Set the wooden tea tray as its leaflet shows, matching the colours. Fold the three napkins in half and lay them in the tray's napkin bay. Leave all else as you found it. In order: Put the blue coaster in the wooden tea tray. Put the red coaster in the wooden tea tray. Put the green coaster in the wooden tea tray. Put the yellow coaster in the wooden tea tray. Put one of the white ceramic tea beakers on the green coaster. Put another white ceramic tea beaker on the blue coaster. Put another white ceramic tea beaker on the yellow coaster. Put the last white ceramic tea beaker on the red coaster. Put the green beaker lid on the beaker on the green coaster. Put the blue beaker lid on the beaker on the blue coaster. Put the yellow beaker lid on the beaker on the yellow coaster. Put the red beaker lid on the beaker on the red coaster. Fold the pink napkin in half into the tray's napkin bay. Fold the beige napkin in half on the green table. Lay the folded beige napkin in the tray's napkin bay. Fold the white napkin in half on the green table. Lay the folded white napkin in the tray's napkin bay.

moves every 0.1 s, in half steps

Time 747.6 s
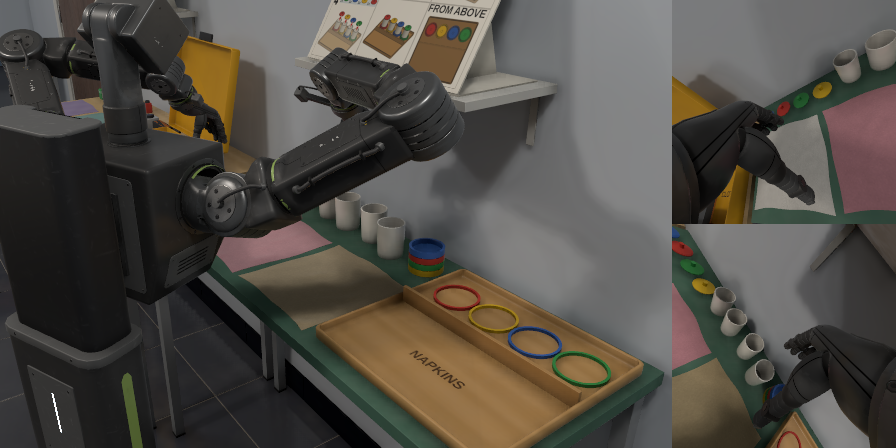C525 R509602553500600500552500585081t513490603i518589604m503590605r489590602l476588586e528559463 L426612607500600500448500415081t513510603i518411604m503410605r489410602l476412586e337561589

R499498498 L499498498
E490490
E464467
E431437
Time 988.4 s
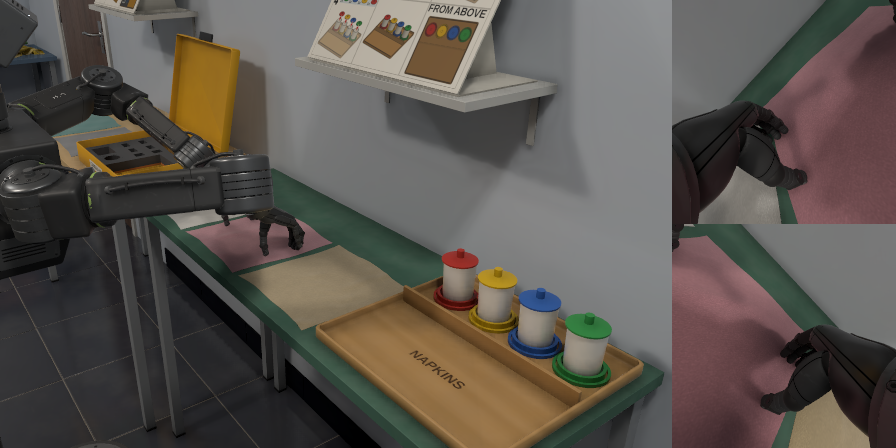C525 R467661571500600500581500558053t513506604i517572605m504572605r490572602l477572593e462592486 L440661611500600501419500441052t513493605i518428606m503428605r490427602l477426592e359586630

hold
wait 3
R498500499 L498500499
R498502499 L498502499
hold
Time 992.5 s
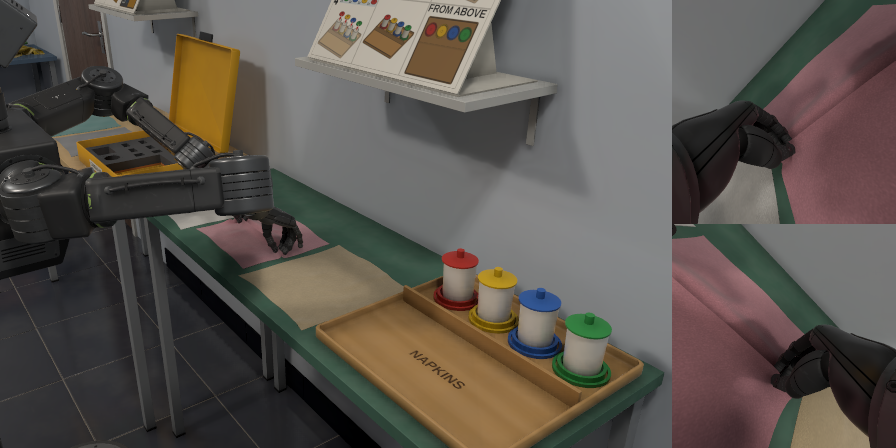C525 R467661571500600500581500558000t513532603i518546604m504541605r490541603l476573592e462592486 L440661611500600501419500441000t515460602i517449604m505459604r490456603l477455592e359587630

Ri499489495
Rm500492496l501499500 Li500510497
Ri498488495r500499500
hold
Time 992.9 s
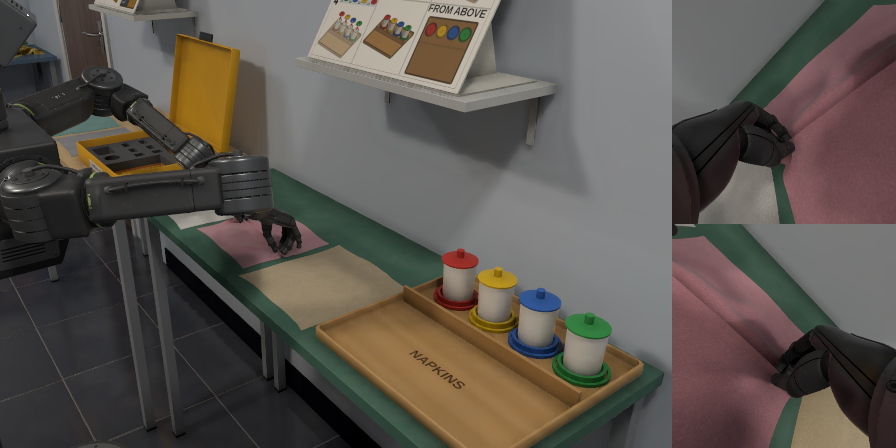C525 R467661571500600500581500558000t513533604i517546604m504541605r490540603l477571592e462592486 L440661611500600501419500441000t516458602i518448604m504461604r490457603l477454592e359587630

Rt503526487
hold
Rm501491496r500499500
Ri500487494
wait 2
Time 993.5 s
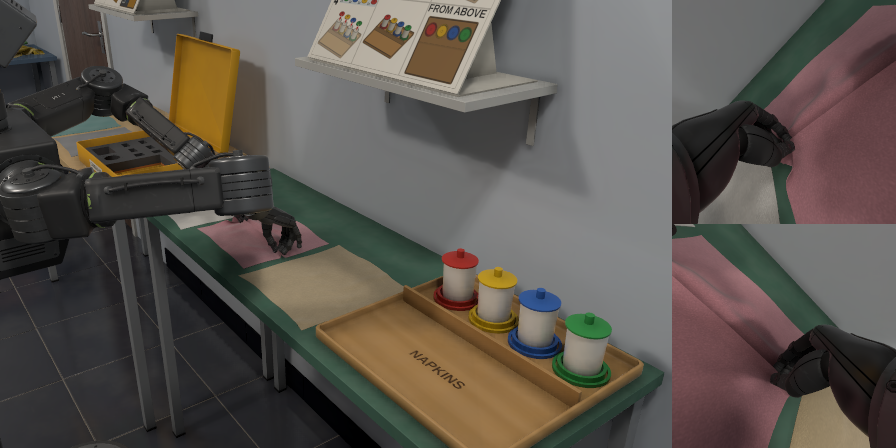C525 R467661571500600500581500558000t514533604i518546604m507541605r490539603l477571592e462592486 L440661611500600501419500441000t516457601i518448604m504461603r490457603l477454592e359587630

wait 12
R500492500 L498490499
R500482500 L498480499
R500470500 L498468499
R496460498 L498460499
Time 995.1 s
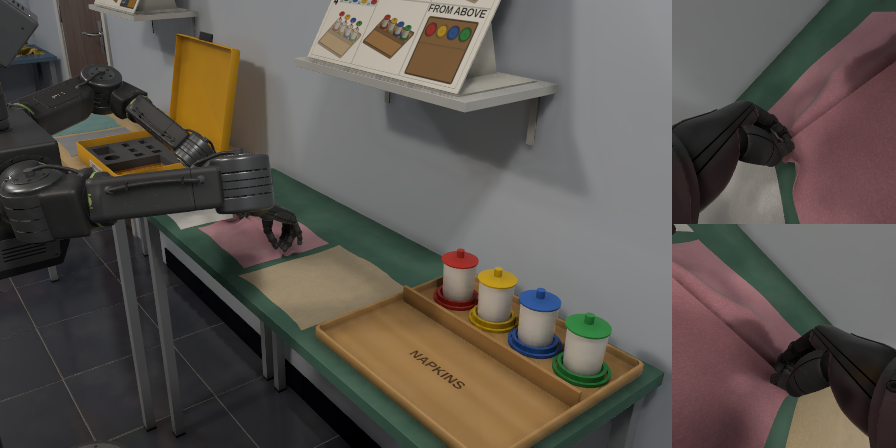C525 R467658571500600500581500558000t514533604i518545604m507542606r490539603l477571592e462591486 L440658611500600501419500441000t517457601i518447604m504463603r490457603l477454592e358585630

R496456498 L498456499m500504498l500501500
R499456497 L498456499
R500456500e497474497 L500456500e492476499
R498456499 L498456499i499512496e493474497
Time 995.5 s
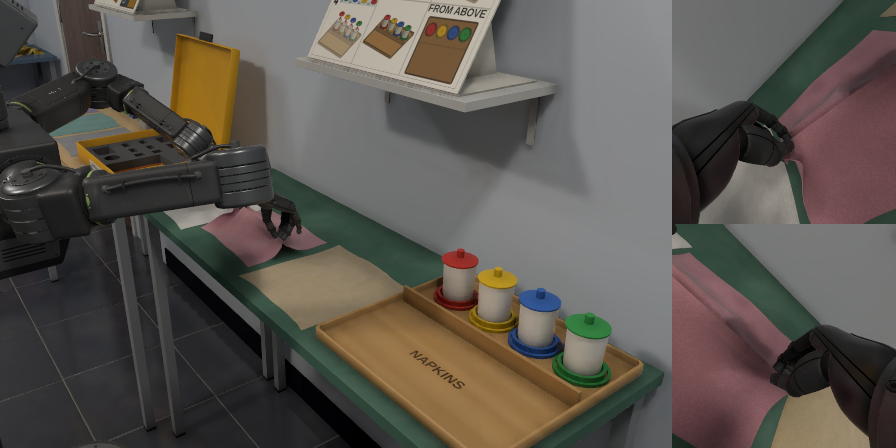C525 R467651571500600500581500558000t514533604i518545604m507542606r490539603l477571592e461588485 L440651611500600501419500441000t517456601i518447604m504464602r490457603l477455592e357582630

R498454499 L498456499e493474497
R499454497 L498454499e493476497
R499454497 L499454497e492480499
R499456497 L498456499e492480499
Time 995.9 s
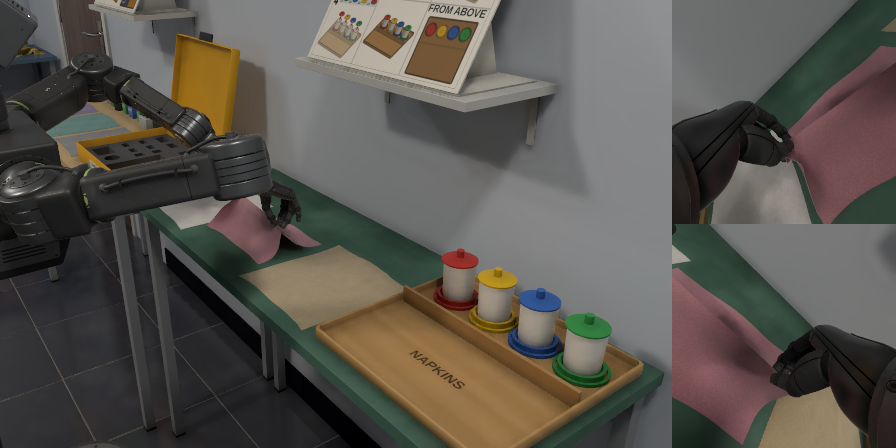C525 R467644571500600500581500558000t514533604i518545604m507542606r490539603l477571592e461584484 L440644611500600500419500441000t516456601i517447604m504465602r490457603l477455592e355578629

R498456499 L498456499t500482489e493478497
R498456499 L498456499
R498456499 L498456499
R498456499 L498454499498500499500
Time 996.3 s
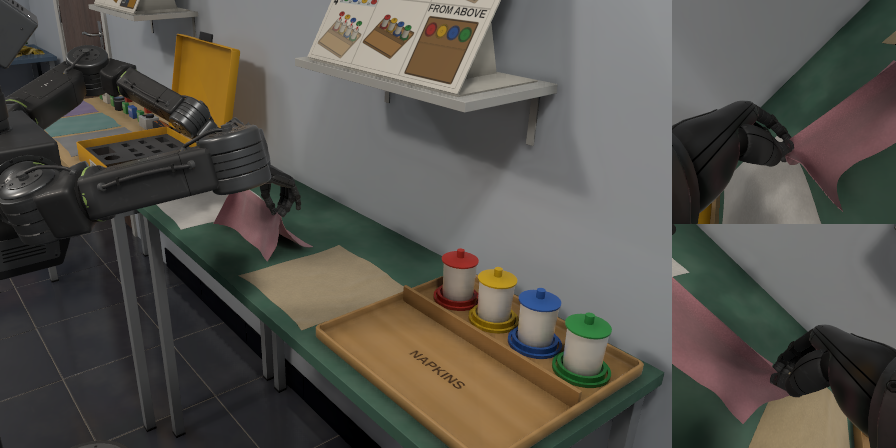C525 R467637571500600500581500558000t514533604i518545604m507542606r490539603l477571592e460580483 L440637611500600501419500441000t516456601i517447605m504465602r490457603l477455592e354574629

R498456499500498500500 L498456499
R498454499 L498456499
R498454499 L498456499
R499456497e495478498 L498456499
